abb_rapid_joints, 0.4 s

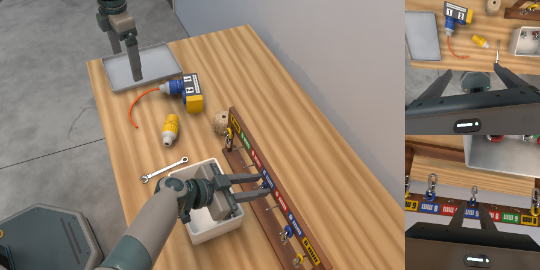R joints -58 117 40 110 -163 46 102, 759 -490 177, 89 -18 -41, 20 98 0, 36. L joints 116 8 -93 72 115 -98 66, 624 -28 319, 0 0 -100, 0 -100 0, 128. Torso joints 596. Camera 417 -736 900, 34 51 -79, 84 -55 0
T_ROB_R: MoveAbsJ [-58.2,117.2,39.6,110.0,-163.2,46.3,102.1], vmax, fine, tool0;
T_ROB_R: g_MoveTo 35.9;
T_ROB_L: MoveAbsJ [116.2,7.5,-93.2,72.2,114.6,-98.1,65.7], vmax, fine, tool0;
T_ROB_L: g_MoveTo 128.0;
Set_torso [596.4];

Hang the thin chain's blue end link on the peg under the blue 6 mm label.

T_ROB_R: MoveAbsJ [-53.6,111.9,38.3,119.6,-163.2,52.1,99.3], vmax, fine, tool0;
T_ROB_L: MoveAbsJ [116.2,7.5,-93.2,72.2,114.6,-98.1,65.8], vmax, fine, tool0;
